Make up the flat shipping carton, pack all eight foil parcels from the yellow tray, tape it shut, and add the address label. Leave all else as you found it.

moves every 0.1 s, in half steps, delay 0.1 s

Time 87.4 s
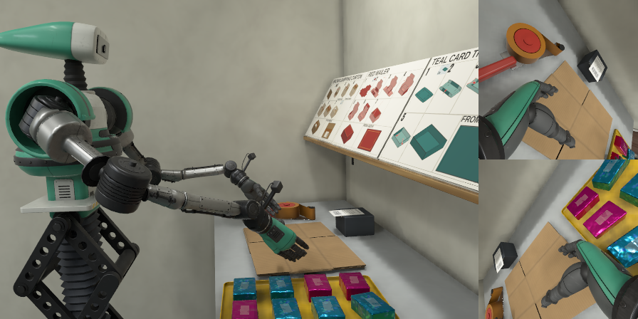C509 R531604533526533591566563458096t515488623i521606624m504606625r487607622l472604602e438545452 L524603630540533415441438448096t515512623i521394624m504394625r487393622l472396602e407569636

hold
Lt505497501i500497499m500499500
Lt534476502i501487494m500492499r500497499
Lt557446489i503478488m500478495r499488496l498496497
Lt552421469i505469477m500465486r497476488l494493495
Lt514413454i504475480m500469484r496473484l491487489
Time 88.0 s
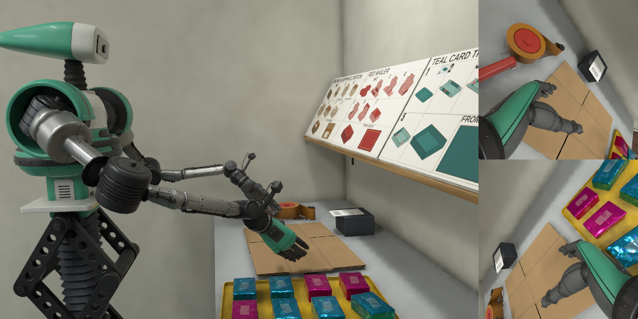C509 R531604533526533591566562458096t515488623i521606624m504606625r487607622l472604602e438545452 L524603630540533415441438448084t563477620i523378616m504377623r487385619l471395602e407569636

Lt484435462i503485486m500481487r497481487l491485486
Li501494494m500490491r498490492l494489489
Lt489489493i501497496m501493493r499492492
Lt493496498i500497496l498496495
Rt505503501i500503499 Ll498495494
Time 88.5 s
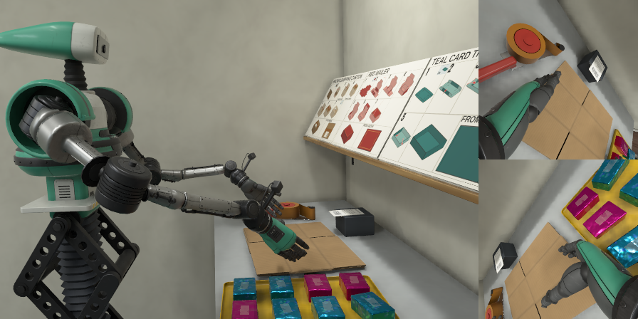C509 R531604533526533591566562458096t515488623i521606624m504606625r487607622l472604602e438545452 L524603630540533415441438448030t559398575i527358599m504348604r483358600l462382591e407569636

Rt534524502i501513494m500508499r500503499 Li500499499m500499499
Rt557554489i503522488m500522495r499512496l498504497
Rt552580469i505531477m500535486r497525488l494507495 Lt500499499
Rt514587454i504525480m500531484r496527484l491513489
Rt484565462i503515486m500519487r497519487l491515486
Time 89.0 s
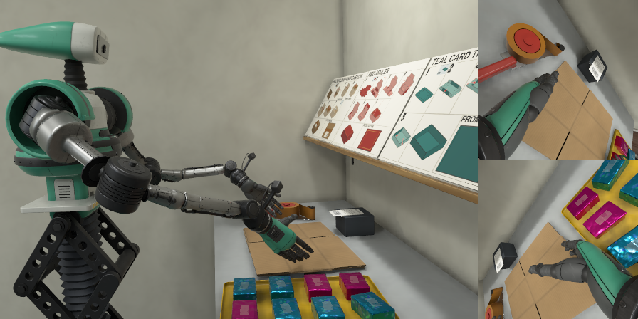C509 R531604533526533591566563458066t579553604i525632609m504636616r486626614l469607600e438545452 L524603630540533415441438448030t555396574i527356597m505346602r483356598l460379588e407569636

Ri501506494m501510491r498510492l494511489
Rt489511493i501503496m501507493r499508492
Rt493504498i500503496l498504495
R497508503l498505494 L498510501
R495526508500498500500t497501500i500501499r500501498 L494532502500498500500
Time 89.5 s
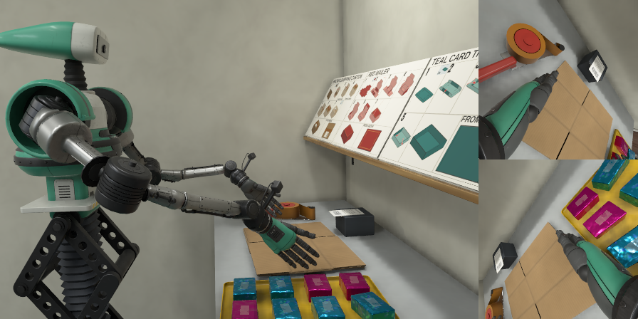C509 R531604533526533591566562458030t557603575i527643597m505653603r483644599l461618591e438545452 L524603630540533415441438448029t555396574i527356597m505346602r483356598l460379588e407569635

R495536510 L493542503500496500500
R496532508 L494538502
R498526505 L498530501
R499522503 L499524498
R501518502498500501500 L497522497r497499499
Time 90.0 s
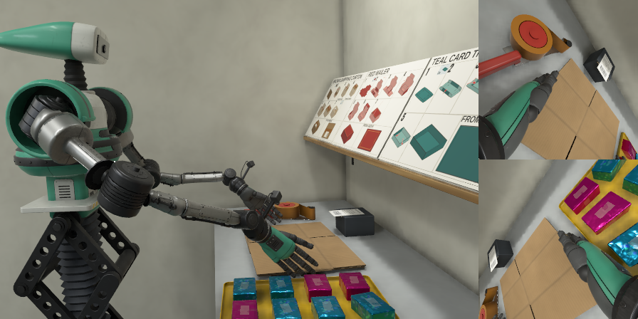C509 R530612535525533591567562459030t555604575i527644597m505653602r483645597l460621588e438548455 L523611630542533415442438447029t555396574i527356597m505346602r485356599l460379588e406570634

Rr497500501 Lr496498498
Ll498498497
Rr495501499l499502497 Ll497498496
Rr495502497l499502496 Lr491498498l497497495
Rr494502497l499503496 L501512502490502502500r490497496l496497495
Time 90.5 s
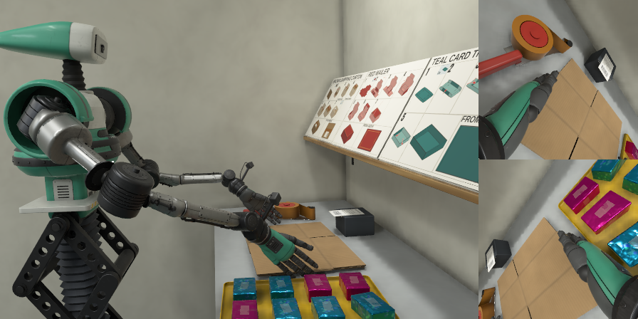C509 R530613535526534590567561458030t555604575i527644597m505653602r486643600l461621588e438549457 L522612630543535416442440445029t555396574i527356597m505346602r488357600l462379588e406570633

R499506503r493502497l499503495 L499506509479502501500r492497495l496497494
R499504503r493503497l499503495 L497502516468500501500r491497495l496497494
R500502504r492503497l499503495 L497500520464500501500r491497495l496497494
R500500504r491502497l500500499 L495498521461502500500r490498497l496497493
R499500503r491503496 L494498519461502500500r490499498l496497492
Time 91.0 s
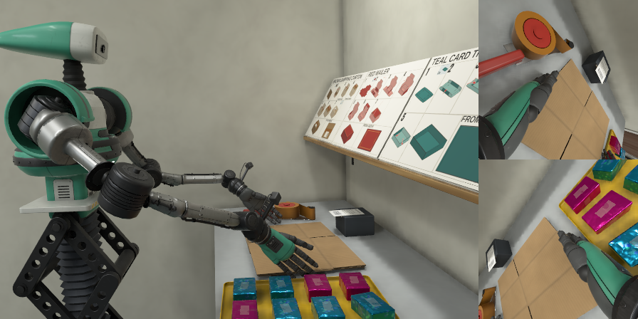C509 R530613536525534591567561458030t555604575i527644597m505653602r484645598l460622586e438549456 L522609634543517411441431458029t555396574i527356597m505346602r487356598l461378587e410569633

R498500505r492501498l500499500 L495498510466500500500r489499498l496497492
R496502512r494502497l500503497 L496500500470500500500r488499498l497498495
R496504523 L496504484477502502500r489499498l497498497
R495504532r495500499 L499508468486502503500
R495504538r495499500l500500499 L502512459l498499500
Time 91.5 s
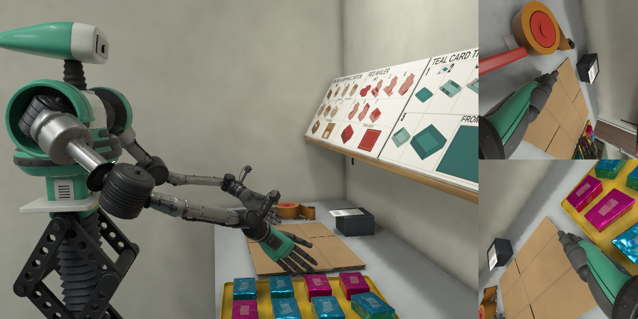C509 R530612539525534590567561458030t555604575i527644597m505653602r481649593l461622587e438550458 L522606635542497410439425474029t555396574i527356597m505346602r482355597l459375579e413568632

R496504540r496499500l499500499 L503512456l498500501
R495504544505498502500m499499502r497498501 L502514454r491500499
R494502547m499498503r498497502l500496504 L505516457r489502502l500501503
R493494545r499497502l500496505 L505516462r488504505l500503505
R493484543m499496505r499497502l500495505 Lr487506508l500505508
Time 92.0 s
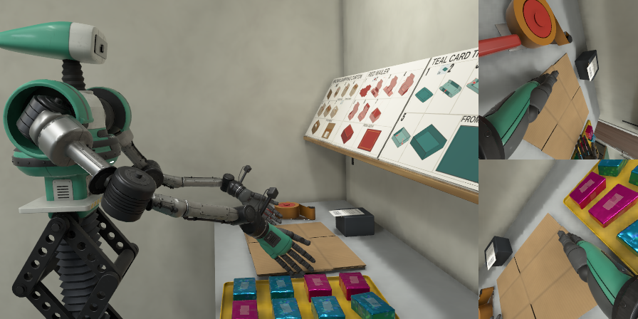C509 R530613542527538588566559454032t555604575i527644597m505656599r479649592l460626581e438552461 L522605629545501411440427469029t555396574i527356597m505346602r485347586l459370575e409571630

R495472543m498496505r500497502l500495505 Lr487508510
R495464543m498497503r501497501l500494506e508488499 Lr486509511l499507510
R495462543m498497503r501498501 Ll499508511
R494462541m498496503r502496503l501492508 Lr485511513l498508511
R495462538m498496505r503492509l501492508 Lr485512513l498509511
